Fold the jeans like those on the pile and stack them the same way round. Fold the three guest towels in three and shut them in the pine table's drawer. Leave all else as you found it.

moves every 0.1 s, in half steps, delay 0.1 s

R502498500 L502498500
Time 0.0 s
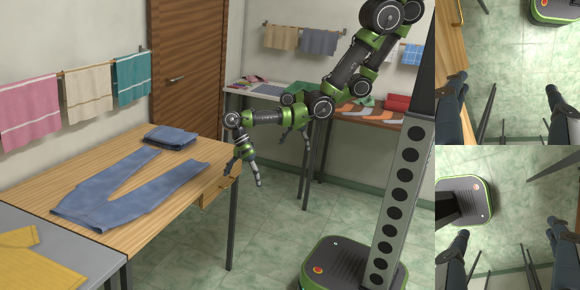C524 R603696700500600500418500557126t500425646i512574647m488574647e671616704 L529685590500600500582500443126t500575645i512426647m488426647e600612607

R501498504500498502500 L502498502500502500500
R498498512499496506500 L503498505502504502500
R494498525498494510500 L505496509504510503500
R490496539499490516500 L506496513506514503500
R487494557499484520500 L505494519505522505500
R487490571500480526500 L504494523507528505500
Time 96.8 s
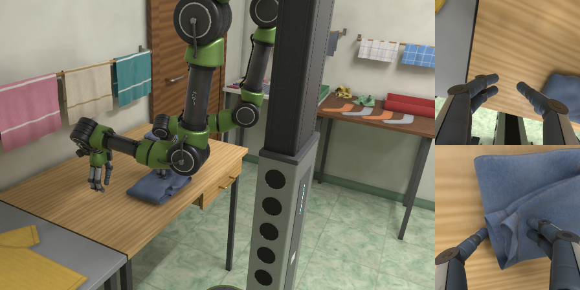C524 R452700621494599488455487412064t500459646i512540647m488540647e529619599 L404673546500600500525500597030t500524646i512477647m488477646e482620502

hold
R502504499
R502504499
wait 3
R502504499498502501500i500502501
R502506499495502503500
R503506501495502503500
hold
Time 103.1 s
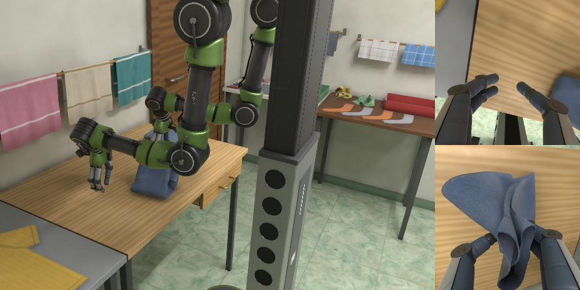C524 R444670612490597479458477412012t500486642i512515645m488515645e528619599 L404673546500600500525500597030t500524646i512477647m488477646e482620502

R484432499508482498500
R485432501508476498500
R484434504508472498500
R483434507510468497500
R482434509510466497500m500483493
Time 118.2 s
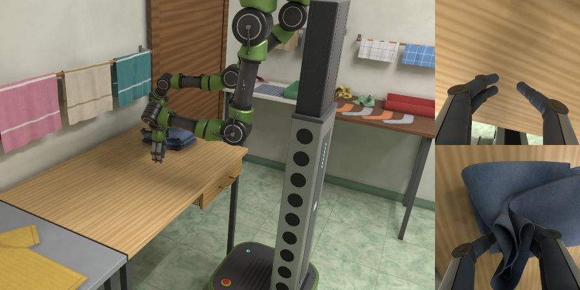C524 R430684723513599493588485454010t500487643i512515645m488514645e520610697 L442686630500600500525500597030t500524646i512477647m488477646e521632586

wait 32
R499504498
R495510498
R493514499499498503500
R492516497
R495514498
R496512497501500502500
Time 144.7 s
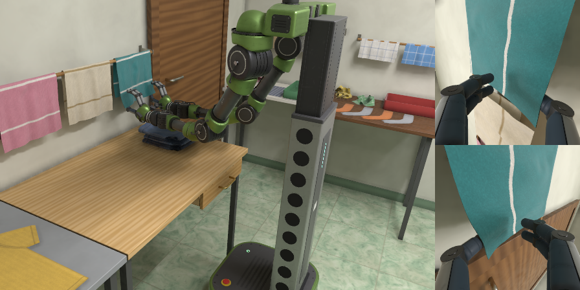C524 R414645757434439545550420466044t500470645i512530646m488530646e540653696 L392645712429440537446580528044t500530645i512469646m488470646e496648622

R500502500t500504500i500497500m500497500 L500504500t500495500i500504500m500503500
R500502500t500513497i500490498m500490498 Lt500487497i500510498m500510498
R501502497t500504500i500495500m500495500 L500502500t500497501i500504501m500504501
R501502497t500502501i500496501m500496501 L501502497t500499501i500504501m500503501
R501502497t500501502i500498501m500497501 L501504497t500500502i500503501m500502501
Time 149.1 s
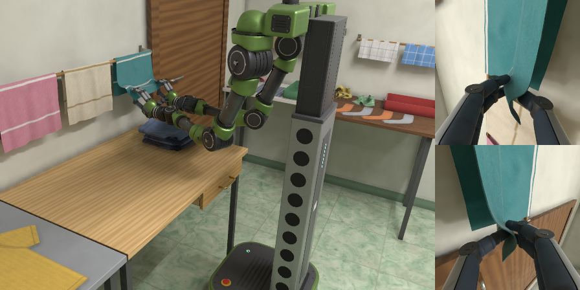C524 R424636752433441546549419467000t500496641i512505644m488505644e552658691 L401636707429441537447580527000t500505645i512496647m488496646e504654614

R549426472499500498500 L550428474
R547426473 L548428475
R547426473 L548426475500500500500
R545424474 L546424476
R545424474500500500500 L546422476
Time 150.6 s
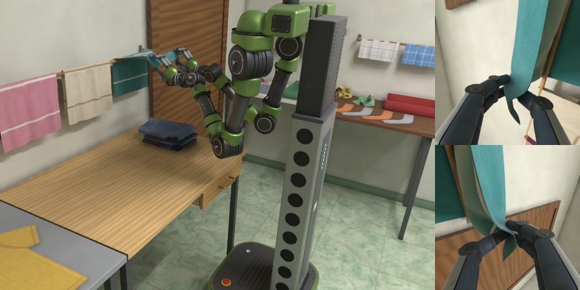C524 R450591739432444547546417468000t500496641i512505644m488505644e562661687 L427592694427443538450582526000t500505645i512496647m488496646e514658608

R538420478 L539418480
R536418479 L538418478
R536420479 L536420479
R535420482i500485492 L537420481
R534426482 L535426482
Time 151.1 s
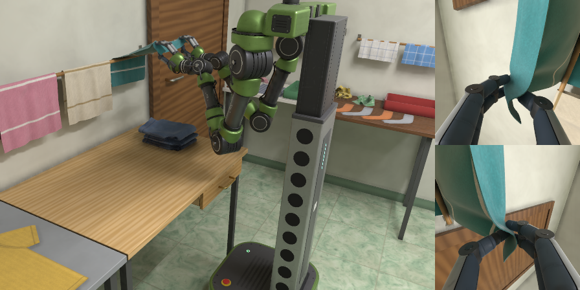C524 R457575735432444547547417468000t500496641i512505644m488505644e556659688 L435576691427443538449582526000t500505645i512496647m488496647e512656613

R530430484 L532430483
R526440484 L527442486
R522450486 L522450486
R517462489 L517462489
R513472491 L513474491
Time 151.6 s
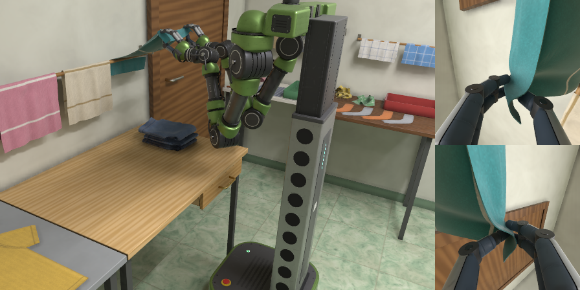C524 R462562732432444547546417468000t500496641i512505644m488505644e546656690 L440563688427443538449582526000t500505645i512496647m488496647e510653621

L508484494
hold
hold
R504496498
hold
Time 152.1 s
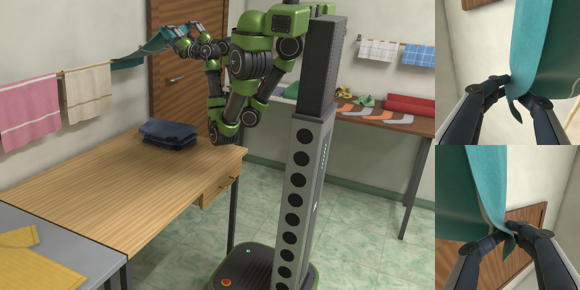C524 R464559731432444547547417468000t500496641i512505644m488505644e544655691 L442560687427443538449582526000t500505645i512496647m488496647e510652623

L504498498
hold
hold
hold
hold
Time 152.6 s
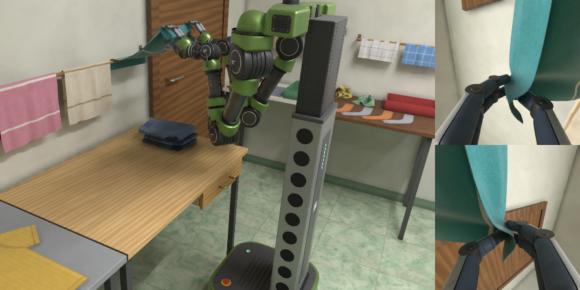C524 R464559731432443547547417468000t500496641i512505644m488505644e543655691 L442559687427443538449582526000t500505645i512496647m488496647e510652623

hold
hold
hold
hold
hold
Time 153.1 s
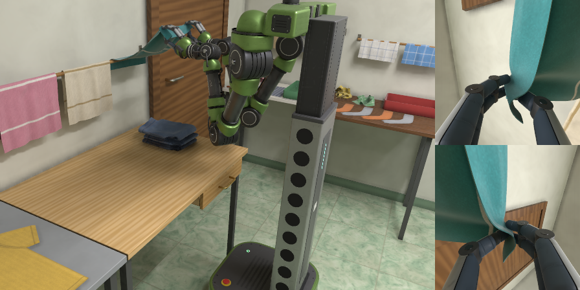C524 R464559731432443547547418468000t500496641i512505644m488505644e543655691 L442559687427443538449582526000t500505645i512496647m488496647e510652623

hold
hold
hold
hold
hold
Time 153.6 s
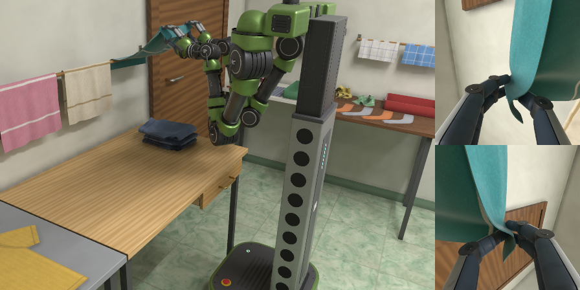C524 R464559731432443547547418468000t500496641i512505644m488505644e543655691 L442559687427443538449582526000t500505645i512496647m488496647e510652623

hold
hold
B496501500
B483501500
B467500500
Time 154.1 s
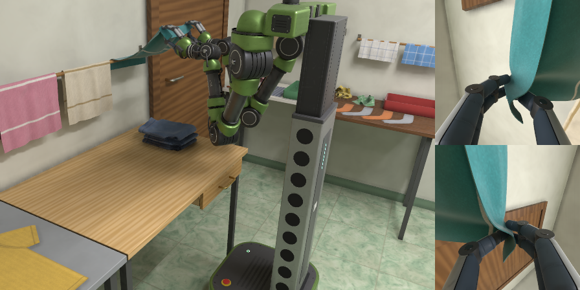C524 R464559731432444547547417468000t500496641i512505644m488505644e544655690 L442560687427443538449582526000t500505645i512496647m488496647e510652622

B455500500
B451500500
B454500500
B466500500
B483500500
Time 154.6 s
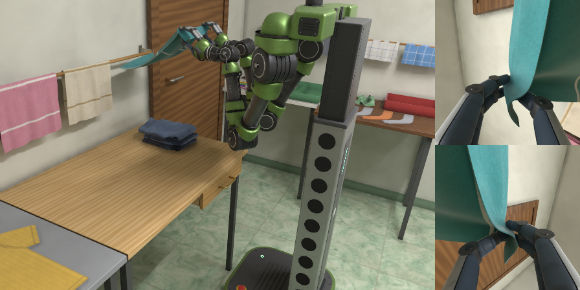C524 R486558719432443546547418468000t500496641i512505644m488505644e564655680 L464558675428442538449582527000t500505645i512496647m488496647e530652612

hold
hold
hold
hold
hold
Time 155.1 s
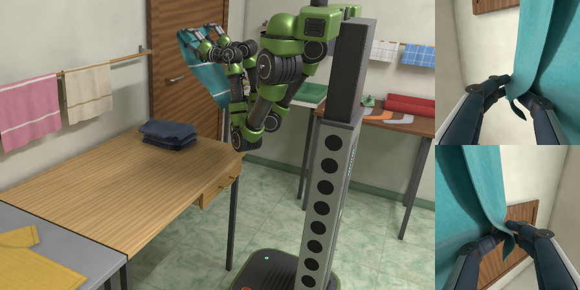C524 R486560720432444547546417468000t500496641i512505644m488505644e567655678 L464560675427443538450582526000t500505645i512496647m488496647e533652610

hold
hold
hold
hold
hold
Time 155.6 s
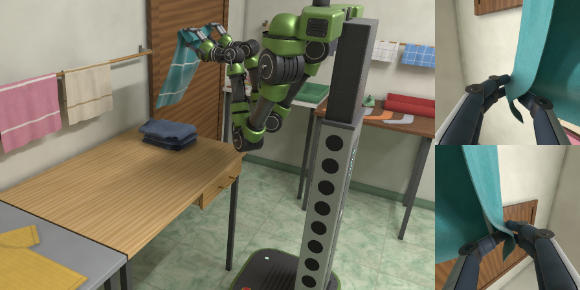C524 R488559718432443547547418468000t500496641i512505644m488505644e567655678 L466559674427443538449582526000t500505645i512496647m488496647e534652610

hold
hold
hold
hold
hold
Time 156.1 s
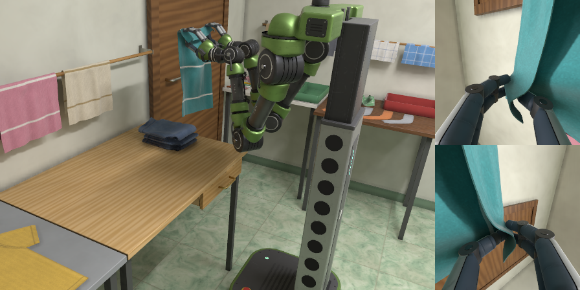C524 R488559718432443547547418468000t500496641i512505644m488505644e567655678 L466559674427443538449582526000t500505645i512496647m488496647e534652610

hold
hold
hold
hold
hold
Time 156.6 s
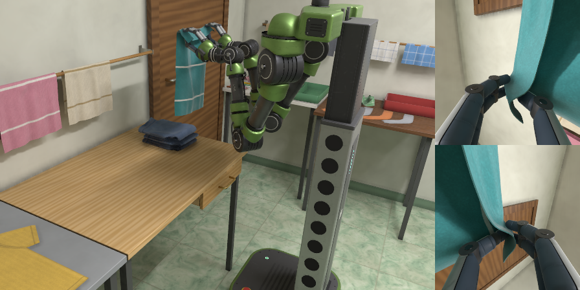C524 R488559719432443547547418468000t500496641i512505644m488505644e567655678 L466559674427443538449582526000t500505645i512496647m488496647e534652610

hold
hold
hold
hold
hold
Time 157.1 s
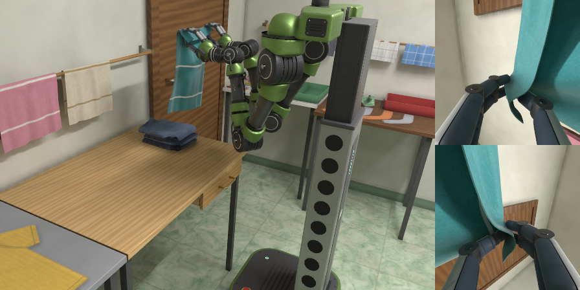C524 R488559719432443547547418468000t500496641i512505644m488505644e567655678 L466560674427443538449582526000t500505645i512496647m488496647e534652610

hold
hold
hold
hold
hold
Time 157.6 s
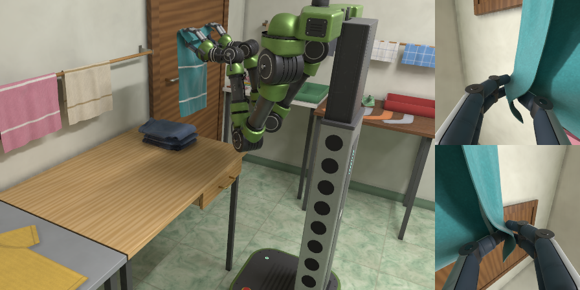C524 R488559719432443547547418468000t500496641i512505644m488505644e567655678 L466560674427443538449582526000t500505645i512496647m488496647e534652610

hold
hold
hold
hold
hold
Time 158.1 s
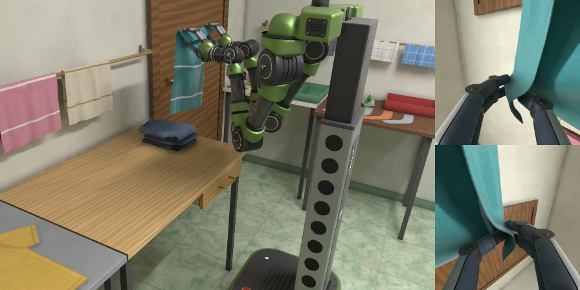C524 R488559719432443547547418468000t500496641i512505644m488505644e567655678 L466559674427443538449582526000t500505645i512496647m488496647e534652610

hold
hold
hold
hold
hold
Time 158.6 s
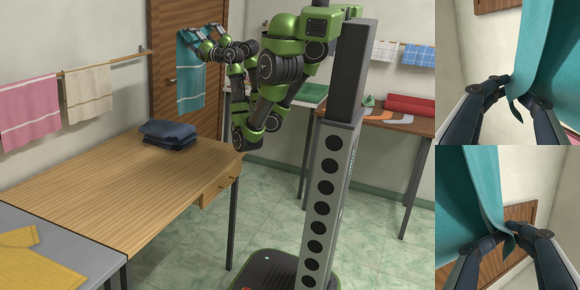C524 R488559719432443547547418468000t500496641i512505644m488505644e567655678 L466559674427443538449582526000t500505645i512496647m488496647e534652610

B501501500
B503509500
B508521500
B514534500
B518544500
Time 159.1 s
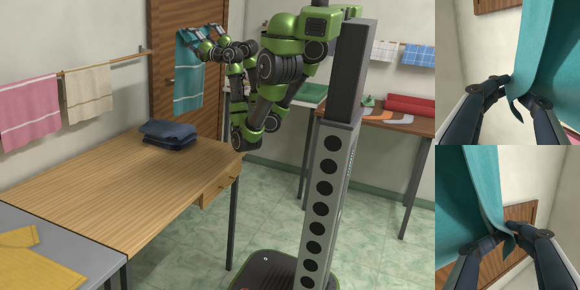C524 R486559717432443547547418468000t500496641i512505644m488505644e564655675 L464559673427443538449582526000t500505645i512496647m488496647e530652607

B521552500
B522556500
B523556500
R508498503 B521552499
B519546499
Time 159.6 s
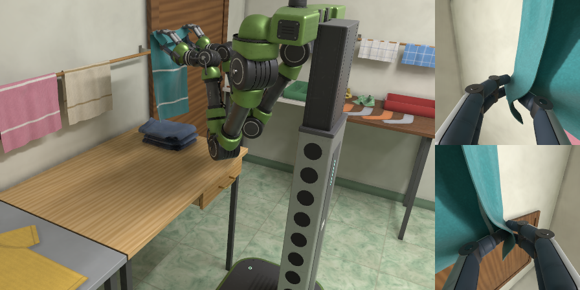C524 R461559696432444547546417468000t500496641i512505644m488505644e541655656 L439560652427443538449582526000t500505645i512496647m488496647e508652588

B515538500
L506498503 B511528500
B506515500
hold
hold
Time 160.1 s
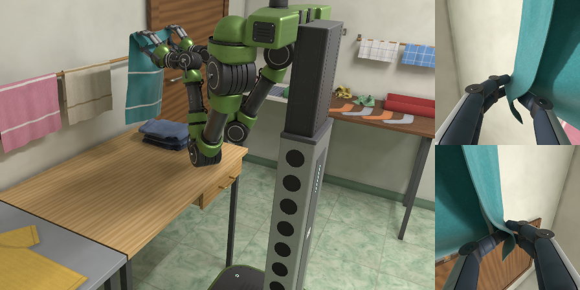C524 R446559682432444547546417468000t500496641i512505644m488505644e526655643 L424560638427443538450582527000t500505645i512496647m488496647e493652575

hold
hold
hold
hold
hold
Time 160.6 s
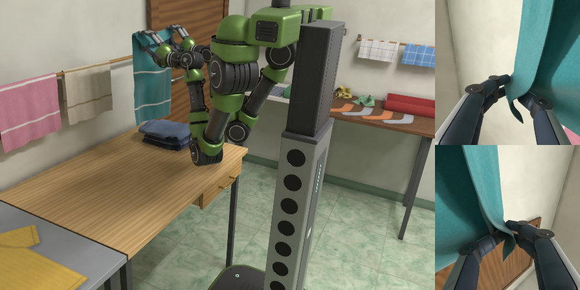C524 R447559684432443547547418468000t500496641i512505644m488505644e527655643 L425560640427443538449582526000t500505645i512496647m488496647e493652575

hold
hold
hold
hold
hold
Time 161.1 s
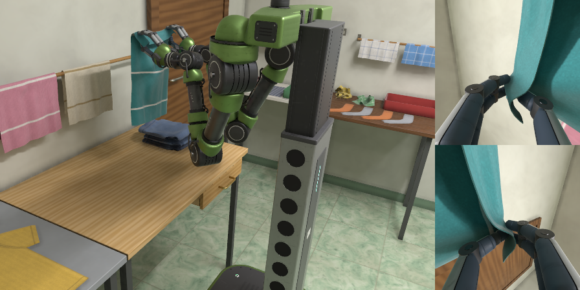C524 R447559684432443547547418468000t500496641i512505644m488505644e526655643 L425559640427443538449582526000t500505645i512496647m488496647e493652575

hold
hold
hold
hold
hold
